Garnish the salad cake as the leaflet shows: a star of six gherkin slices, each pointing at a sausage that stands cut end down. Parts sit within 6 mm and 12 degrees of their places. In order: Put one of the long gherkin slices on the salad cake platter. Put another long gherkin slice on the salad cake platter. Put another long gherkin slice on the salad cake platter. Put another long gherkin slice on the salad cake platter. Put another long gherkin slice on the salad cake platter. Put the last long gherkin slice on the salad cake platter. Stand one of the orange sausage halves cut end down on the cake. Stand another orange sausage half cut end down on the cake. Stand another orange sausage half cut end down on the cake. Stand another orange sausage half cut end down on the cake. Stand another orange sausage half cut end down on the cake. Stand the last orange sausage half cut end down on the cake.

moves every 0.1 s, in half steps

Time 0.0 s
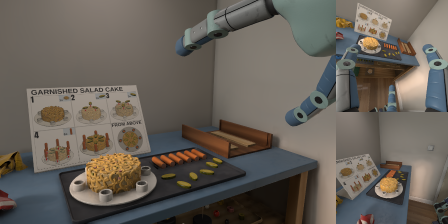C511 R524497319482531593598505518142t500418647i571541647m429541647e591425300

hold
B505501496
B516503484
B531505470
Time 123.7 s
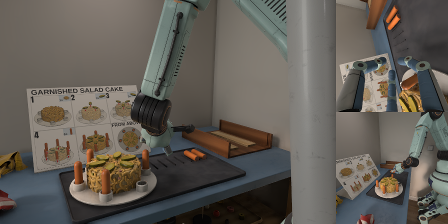C511 R494562440512554583458579455030t500477647i520512647m480511646e521449380

R524510550487542433500
R524510550469546445500
R524510550455548458500
R524510550442548473500
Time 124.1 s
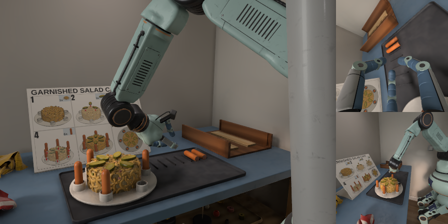C511 R501564450560554559477582448030t500477647i520512647m480511646e513462391

R522508549434544489500
R522506549431538504500
R524506546429530514500
R525506544430522526500
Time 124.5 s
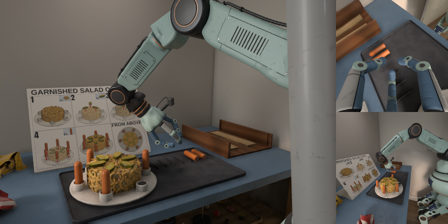C511 R507566459571571505459547422030t500477647i520512647m480511646e518474408

R525508542432518536500
R527510543436512546500
R530512547443506552500
R535518554459506547500
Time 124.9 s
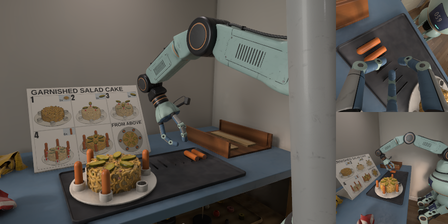C511 R513568467544581462445491417030t500477647i520512647m480511646e529485424

R538524558475506536500
R527526543488504521500
R515524524
R506514509
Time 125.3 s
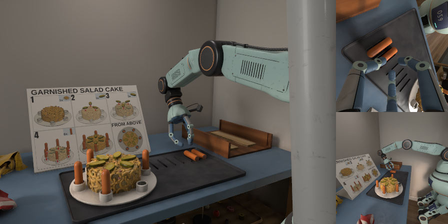C511 R518573476529582451446471421030t500477647i520512647m480511646e537498433

hold
R500500500
hold
hold
R500510500t500503499i497498499m503499499
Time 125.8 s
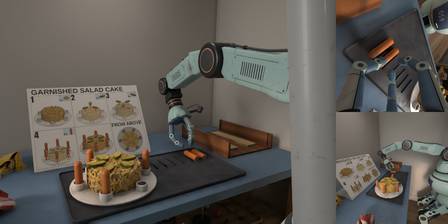C511 R518574477529582451446472421030t500477647i520512647m480511646e537498433

R502520500t500508497i491494496m509495496
R504532501t500504499i496497499m504498499
R504536501t500507497i491495496m509495496
R502530500t500497501i504502502m496502502
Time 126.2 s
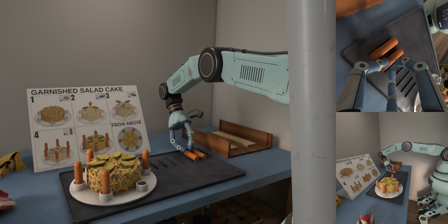C511 R519580477529582451446471421017t500483645i514508644m486508644e537502433

R500522500
Rt500494503m494503503
Rm496501502
Rt500494503m496501502
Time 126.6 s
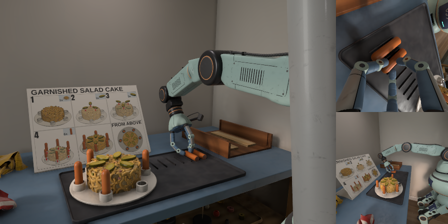C511 R519582477529582451446472421022t500483645i518510646m484510646e537504434

R500506500t500494503m495501502
Rt500505501i505503500m504497500
Rt500507500m507494497
Ri505503500
Rt500504499i504502500
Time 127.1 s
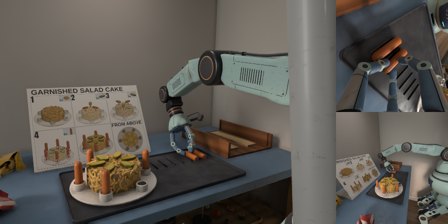C511 R519582477529582451446472421023t500486646i522513646m486511646e537504434

Rm504493497
hold
hold
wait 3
R497492496
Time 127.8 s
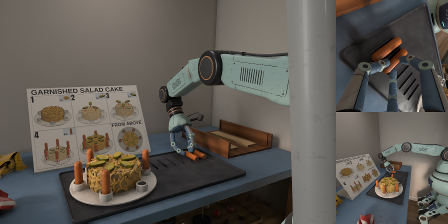C511 R519583477529582451446472421024t500486646i525514646m486511646e537504434

R494478491
R487460476502500502500
R482450461505500503500t500505499
R478452449513502505500
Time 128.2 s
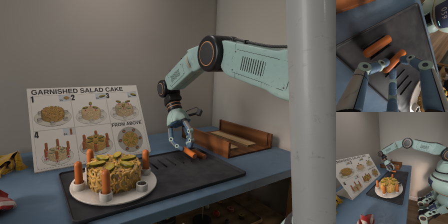C511 R517575472528583453447472420025t500485647i525514646m486510646e536491430

R474460444524506507500t500506499
R474466442533508512500t500506499
R476474444538508515500
R475476438542510516500
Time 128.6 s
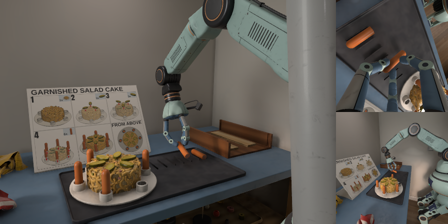C511 R511568460518594472444487418025t500486648i525514646m486511646e538463416

R474478432546510517500
R471478426551512518500
R470480424553512518500
R474484430548510517500
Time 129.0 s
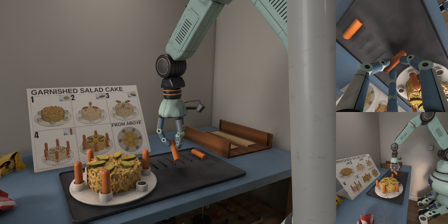C511 R504564446504600509438510422024t500486648i525514646m486511646e543441394

R476488440540510516500
R480492451531508514500
R484494460525506511500
R485496466522506508500
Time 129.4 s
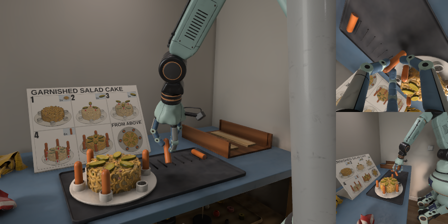C511 R499561435494594534432522430024t500486648i525514646m486511646e546434382

R486496470522506508500
R485496468524506509500
R487496464526506509500
R481494457533508512500
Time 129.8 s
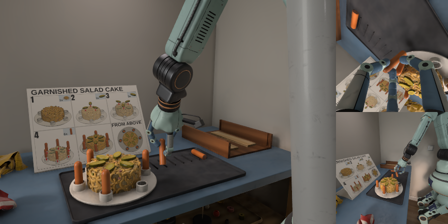C511 R496560428490586551428529437024t500486648i525514646m486511646e544433377

R475494448538510515500
R466496433542508516500
R462496424542508516500
R463500426529506513500
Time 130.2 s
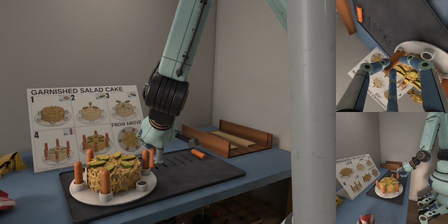C511 R489559414485565574421537452024t500486648i525514646m486511646e531437369

R466508433516504507500
R479516455
R489520478
R496514493
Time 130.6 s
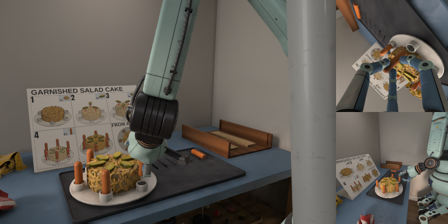C511 R484561404485560579418538456024t500486648i525514646m486511646e522443362

hold
hold
hold
hold
R501504496501496494500
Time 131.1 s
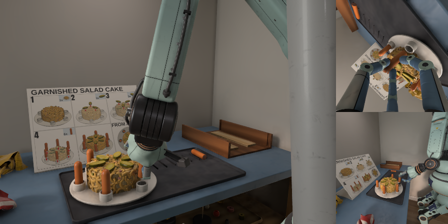C511 R483562404485560579419537456024t500486648i525514646m486511646e521443362

R502506491502492487500
R502508489501490485500
R500508490499490486500
R497510496
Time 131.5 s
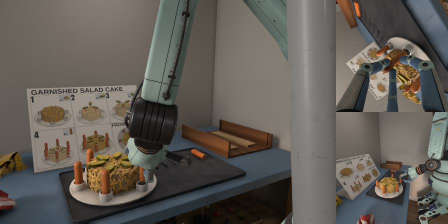C511 R484564402485561578426545451024t500486648i525514646m486511646e520444361

R497510505500498498500
R495510507
R493512507
R493512506
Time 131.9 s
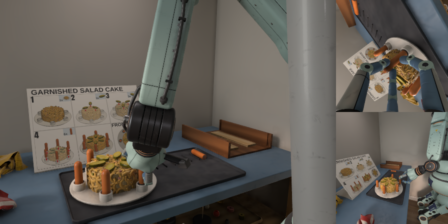C511 R483566403485561578427546450024t500486648i525514646m486511646e518446362

R495512505
R498512502
R502514498
R503516495
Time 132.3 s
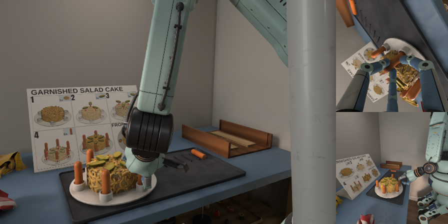C511 R482569403485561578427546450024t500486648i525514646m486511646e516448362

R504516497
hold
hold
hold
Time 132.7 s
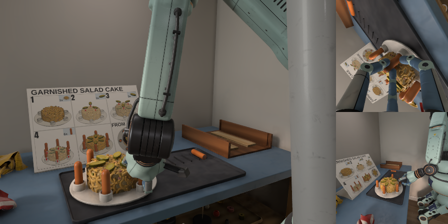C511 R483571403485561578427546450024t500486648i525514646m486511646e514449362

Rt500503499m502497499
Rt500499500m500499500
Rt500498500i502501500m498501500
Rt500496500i504502500m496502500
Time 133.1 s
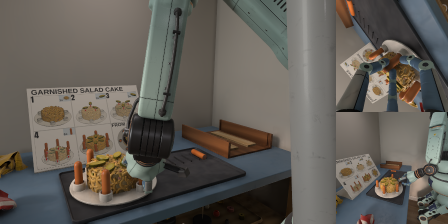C511 R483571403485561578427546450027t500484649i525514646m484512646e514449362

Rt500496500i503502500m496502500
Ri499500500
Rt500493499i496498500m499499500
Rt500495498i493496500m499499500
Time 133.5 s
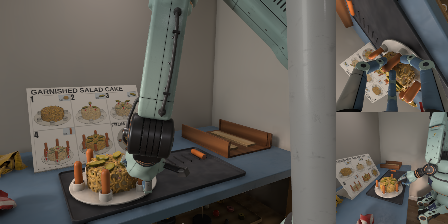C511 R483571403485561578427546450033t500478648i525514646m481513646e514449362

Rt500497498i494497500
hold
R499496496
R502484489
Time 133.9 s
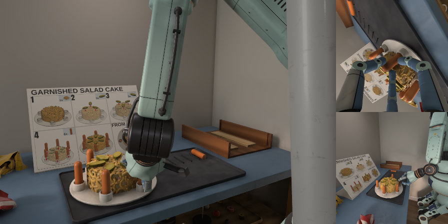C511 R483570402485561578427546450031t500476647i520512646m481512646e514449362

R506470489m499499500
R511456496
R523460522495498497500
R536478556484498493500
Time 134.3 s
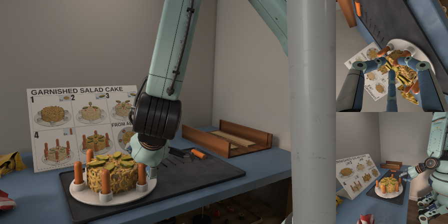C511 R486562405485564576428546448031t500476647i520512646m480511646e523442363

R542494579471498489500
R544500585458496486500
R540502578456496484500
R531500563461496488500
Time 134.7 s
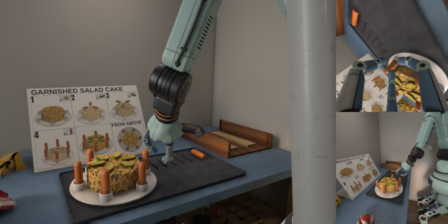C511 R496563422492584554434536434031t500476647i520512646m480511646e539435375

R523502553467496488500
R517502544471496489500
R516502540476496491500
R518502539476496491500
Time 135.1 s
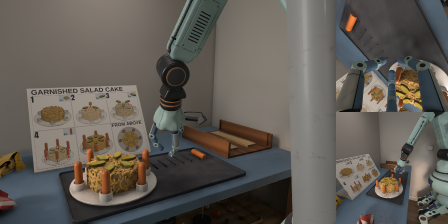C511 R500563431497594535438526426031t500476647i520512646m480511646e544434381

R519504541474496491500
R522504549469496490500
R529506562462496485500
R533510575452494483500
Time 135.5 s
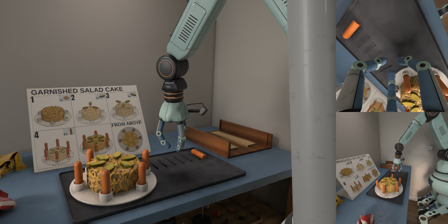C511 R506565443507599510441512420031t500476647i520512646m480511646e544439390

R535512583445492482500
R537512584445492482500
R534512579452492483500
R533514573456494484500
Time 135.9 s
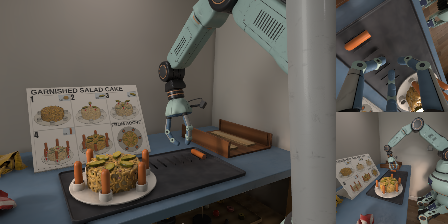C511 R515567459520594472446487417031t500476647i520512646m480511646e540457412

R533514571460494486500
R533516571467494488500
R534518567478496490500
R534522567486498493500
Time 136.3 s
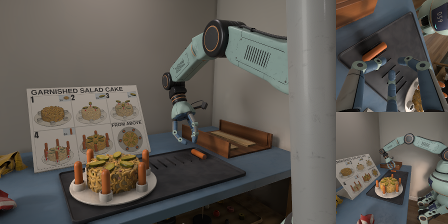C511 R522570474528584452446472420031t500476647i520512646m480511646e539484429

R528522556
R519522535500500498500
R509516516
hold
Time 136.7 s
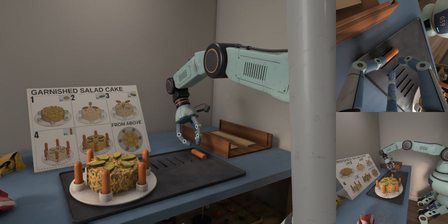C511 R526574481528582451446472421031t500476647i520512646m480511646e541499435

R500502502
hold
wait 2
R502508502t500502499i498499499m502499499
R505520503498500500500t500507498i492495497m508496497
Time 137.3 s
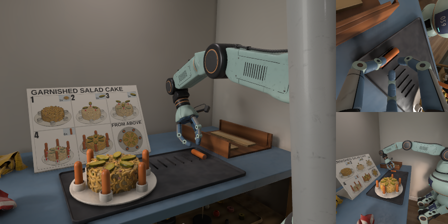C511 R526575481529583451446472421030t500477646i520512646m480511646e541499435

R505530503t500503499i497498499m503499499
R505536503498498498500t500507498i492495497m508496497
R502530502t500500501i500500501m500500501
R500522500500500500500t500505499i494497498m506497498
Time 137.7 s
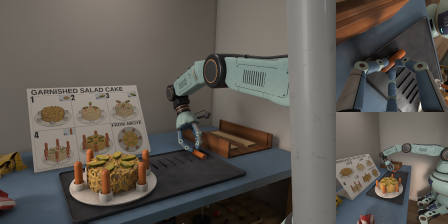C511 R527581482530582450447471421016t500483645i513508644m487508644e541506436

R500512500t500496502i505503503m495502503
Rt500495502m494502503
Rt500494502m493501503
Rt500493503m494500502
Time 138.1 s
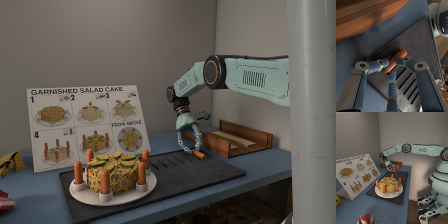C511 R527582482529582451446471421021t500484645i517510647m484511646e541507436

Rt500505502i505503500m503496501
Rt500508499m508494496
Rt500507499i505503500
Ri504502500m506493495
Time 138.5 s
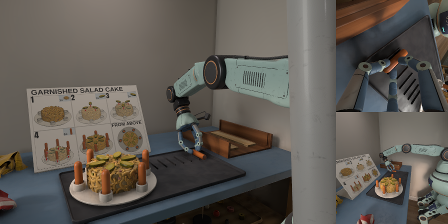C511 R527582482529582451446471421022t500487646i522513647m486512646e541507436

Rt500503499m504492497
hold
hold
hold
Rt500504498
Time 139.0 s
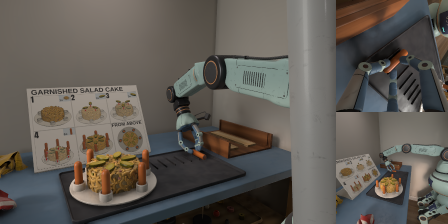C511 R527582482529582451446471421024t500487646i524514647m486512646e541507436

hold
hold
R497490496
R493476495
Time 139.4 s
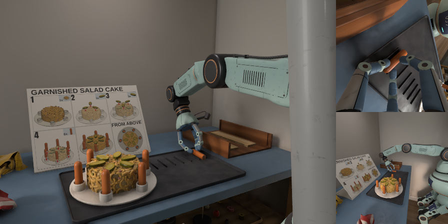C511 R527581481529582451446471421024t500486646i524514647m485511646e541506436

R477458488502506498500
R461448479505516495500t500505499
R454452475510538490500t500506499
R454464475515560483500m506493497
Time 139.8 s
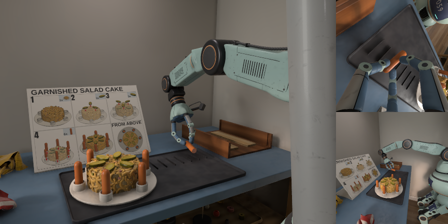C511 R518571477524583450430479432024t500486647i524514647m485511646e539496433

R463474479514572479500
R468480482510576478500
R471484486505576476500
R473486485503574477500
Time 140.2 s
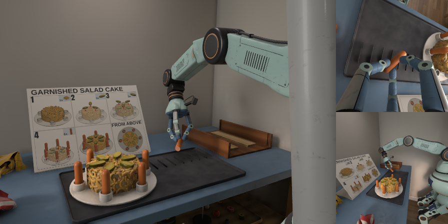C511 R511567473509584447402498480024t500487647i524514647m485511647e539489431

R473488485501574475500
R472488483499576476500
R472490483495576475500
R473490485493574475500
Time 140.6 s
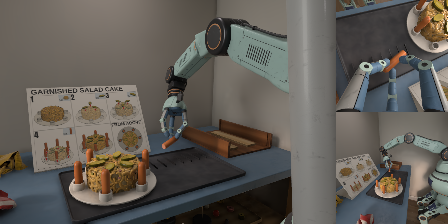C511 R504565469494583445408517536024t500487647i524514647m485511647e541483430

R471490486489572474500
R470490484486572472500
R472492483484574471500
R472492483482572471500
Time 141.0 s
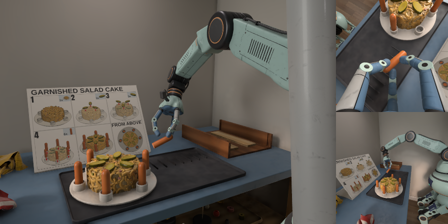C511 R497563465480580444446539575024t500487647i524514647m485511647e542479428

R473490485478572472500
R470492484476572472500
R472494483474570471500
R472492483472568471500
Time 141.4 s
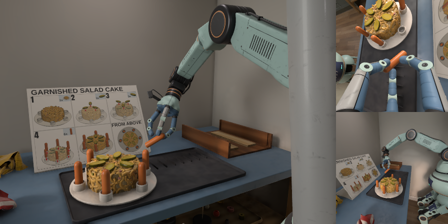C511 R490561462467576444500560580024t500487647i524514647m485511647e543475427

R473492485470566471500
R473494485467566470500
R473494485465564470500
R472494483464562473500
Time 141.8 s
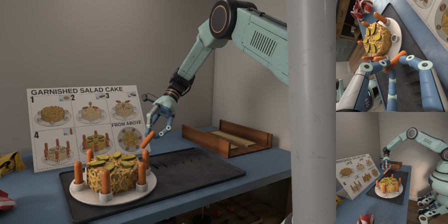C511 R484559458456571445549571551024t500487647i524514647m485511647e543472425

R472496483462562471500
R473496485461562469500
R473494485459560469500
R472494483458558472500
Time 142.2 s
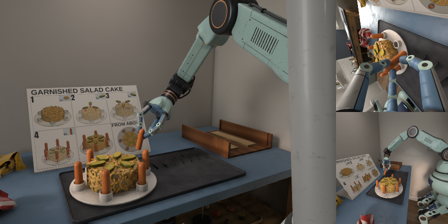C511 R477558455446565447577564500024t500487647i524514647m485511647e542469423

R465496478456556472500
R456498476456552472500
R447502472465538478500
R443508469477522486500
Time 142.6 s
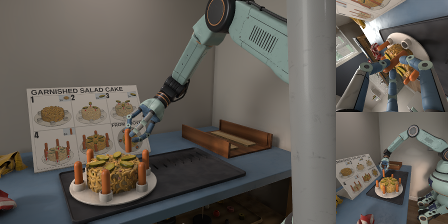C511 R467558449440561448580543457024t500487647i524514647m485511647e539468421

R456514476489510494500
R477518486496502499500
R493514495
hold
